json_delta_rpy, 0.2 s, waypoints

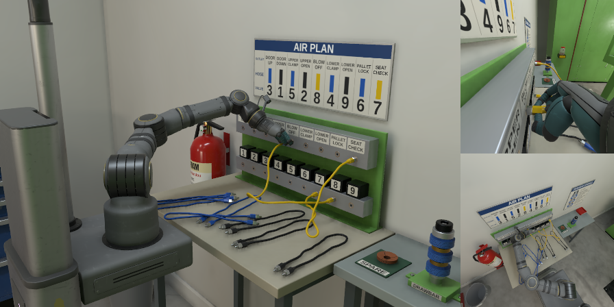R 628 32 1054, 66 -22 -72, -31 -95 0, 0, tips 7 30 89, 15 47 93, 6 38 53. Base. Camera -359 -955 1426, 58 76 -28, 80 -60 0

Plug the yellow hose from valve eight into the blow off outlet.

{"arm": {"position": {"x": -1.0, "y": 0.5, "z": 0.5}, "rotation": {"roll": -0.1, "pitch": 0.0, "yaw": 0.0}, "grip": 0.11, "thumb": {"thumb_x": 6.0, "thumb_y": -8.0, "thumb_z": 2.0}, "index": {"index_x": -1.0, "index_y": 11.0, "index_z": -1.0}, "middle": {"middle_x": 0.0, "middle_y": -2.0, "middle_z": 9.0}}, "base": {"forward": 0.4, "left": 0.1, "turn_left": 0.0}}
